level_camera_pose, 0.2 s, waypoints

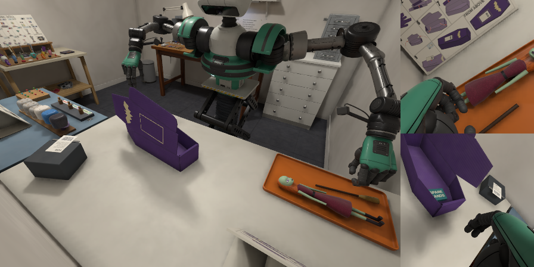R -300 332 874, 1 100 0, -18 0 -98, 80, tips 16 0 125, 24 94 125, 7 95 125, -10 40 66, -22 39 59. L 467 419 355, 1 100 1, 44 -1 90, 11, tips 18 -28 106, 18 -64 107, 6 -44 74, -10 -40 66, -21 -39 59. Base. Camera 1272, 2 59 81, 100 -3 0
R425583469501600500482500402080t500500500i500500500m500500500r500500500l500500500 L617605339501600501544499590011t500500500i500500500m500500500r500500500l500500500 B500500500

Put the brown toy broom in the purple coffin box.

Rr500500501 L619606338501600501541499591004t500499500i500499500m500500501r499500500l500500501
